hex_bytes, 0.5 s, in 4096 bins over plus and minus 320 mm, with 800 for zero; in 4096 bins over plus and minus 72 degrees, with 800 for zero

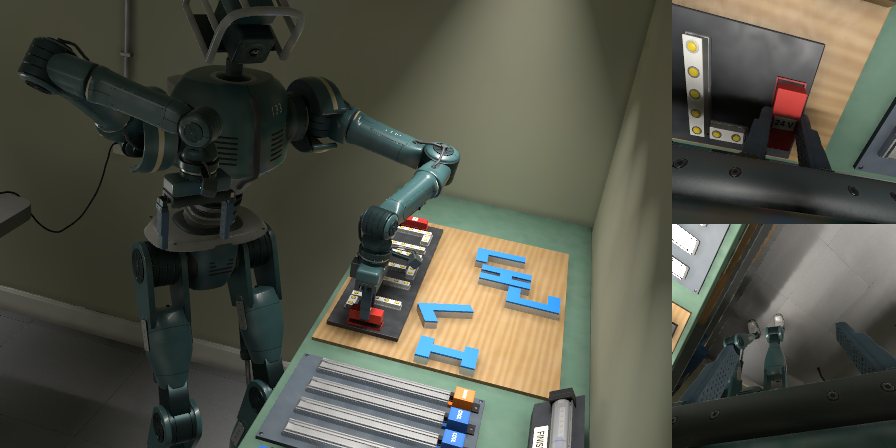R -174 689 1376, 0 100 0, -83 0 -56, 110. L 178 919 1574, 1 100 1, -28 1 -96, 27. Base. Camera 977, 5 42 91, 99 -12 0

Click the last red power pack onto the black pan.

8008008008008008000007FA8068698017FE7EFD90800800800
